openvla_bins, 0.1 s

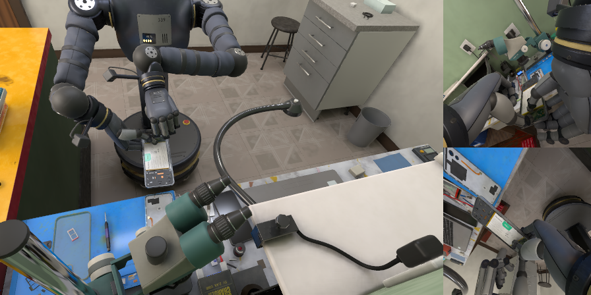R -188 -25 707, 93 0 37, -28 64 72, 0, tips 22 55 118, 22 71 129, 3 69 126, -9 69 116, -30 64 111. L -167 -19 683, 3 84 54, -38 -49 79, 22, tips 24 -1 124, 19 -31 83, 6 -44 74, -10 -40 66, -21 -39 60. Camera 1427, 14 -65 -74

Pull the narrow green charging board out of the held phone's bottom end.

128 128 128 128 128 128 0 128 128 129 128 128 128 129 129 127 128 129 129 128 128 128 126 124 131 128 128 128 4 128 128 128 128 128 128 128 128 128 128 128 128 128 128 128
